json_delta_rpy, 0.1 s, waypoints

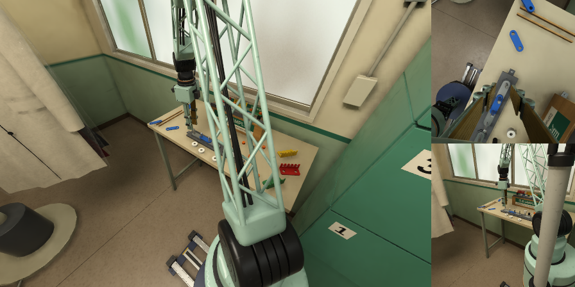R 620 -390 104, -2 0 -100, 30 -95 0, 44. Base. Camera 31 144 665, 45 -58 -68, -79 -61 0

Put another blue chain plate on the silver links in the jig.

{"arm": {"position": {"x": 93.8, "y": 9.6, "z": 0.0}, "rotation": {"roll": 0.1, "pitch": -0.6, "yaw": 16.9}}, "base": {"forward": -0.2, "left": 0.0, "turn_left": 0.0}}
